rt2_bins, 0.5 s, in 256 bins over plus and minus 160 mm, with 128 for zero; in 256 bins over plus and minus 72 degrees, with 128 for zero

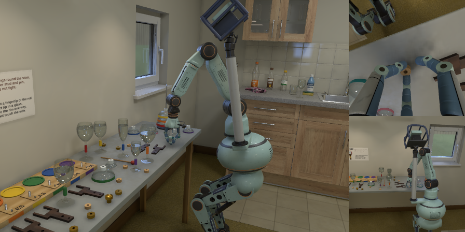R 288 196 25, 0 0 -100, 76 66 -1, 28, tips 0 -8 147, 25 14 147, -26 14 147. Base. Camera -323 1780 611, 34 -91 -24, -93 -36 4

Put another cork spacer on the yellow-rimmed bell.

0 146 97 191 128 128 120 231 128 128 128 128 128 128 128 128 128 128 128 128
